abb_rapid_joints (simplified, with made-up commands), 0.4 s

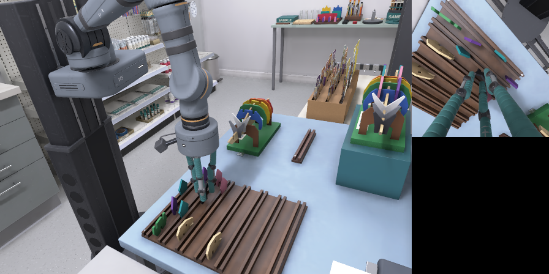R joints 54 -38 55 115 -4 12 -89, 471 -218 847, 0 0 -100, -95 32 0, 28. Torso joints 853. Base. Camera 696 -759 1342, -31 81 -49, 95 30 -9
MoveAbsJ [54.0,-38.3,55.1,114.5,-4.3,12.2,-89.1], v10, fine, tool0;
g_MoveTo 28.3;
Set_torso [852.6];
Set_base [0.0,0.0,0.0];

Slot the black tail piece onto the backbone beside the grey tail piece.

MoveAbsJ [54.0,-38.2,55.4,114.4,-4.2,12.0,-88.6], v10, fine, tool0;
g_MoveTo 0.3;
Set_base [0.0,0.1,0.0];
